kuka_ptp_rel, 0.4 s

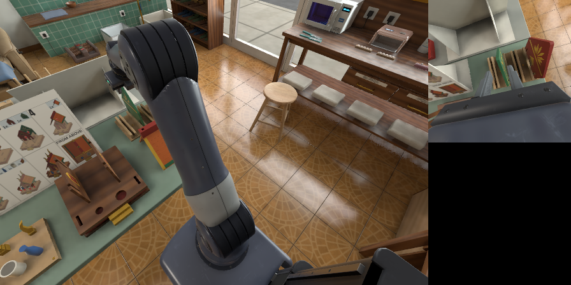R joints 10 35 71 8 40 -14, 683 -85 231, 57 0 -82, -1 -100 -1, 36. Torso joints 466. Base. Camera -5 100 684, 43 -43 -79, -70 -71 0

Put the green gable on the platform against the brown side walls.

PTP_REL {A1 0.34, A2 0.87, A3 -0.24, A4 0.42, A5 -0.58, A6 -0.66}
